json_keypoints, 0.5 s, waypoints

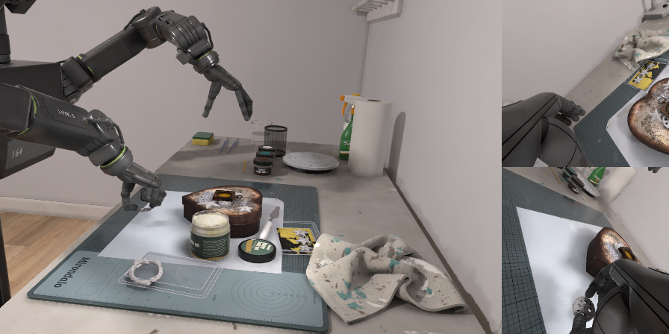R 417 -90 38, 0 0 -100, 82 57 0, 14, tips 14 21 91, 14 57 91, 5 38 53, -8 35 48, -18 34 44. L 554 98 218, 0 0 -100, -100 0 0, 81, tips 13 10 103, 18 -89 104, 3 -90 105, -11 -90 102, -24 -88 86. Camera 720 -884 397, -10 95 -29, 99 12 5
{"right": {"points": [416.8, -89.8, 157.6, 403.3, -99.8, 37.6, 431.3, -80.2, 37.7], "thumb": [14.0, 20.6, 90.7], "index": [14.2, 57.1, 91.3], "middle": [5.2, 37.7, 52.6], "ring": [-8.2, 34.5, 47.8], "little": [-18.1, 33.6, 43.5]}, "left": {"points": [554.1, 97.9, 338.1, 503.5, 98.1, 218.2, 604.1, 98.1, 218.0], "thumb": [12.6, 10.4, 103.3], "index": [17.7, -89.0, 104.3], "middle": [3.3, -89.5, 105.3], "ring": [-10.5, -90.1, 102.1], "little": [-23.7, -87.9, 85.7]}}

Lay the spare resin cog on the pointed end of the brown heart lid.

{"right": {"points": [485.8, -48.8, 203.0, 478.2, -55.1, 83.0, 493.9, -42.7, 83.1], "thumb": [14.6, 28.1, 87.8], "index": [15.4, 49.2, 88.3], "middle": [5.2, 37.7, 52.5], "ring": [-8.2, 34.6, 47.5], "little": [-17.8, 33.6, 43.5]}, "left": {"points": [554.0, 98.2, 338.0, 503.5, 98.3, 218.0, 604.1, 98.4, 217.9]}}
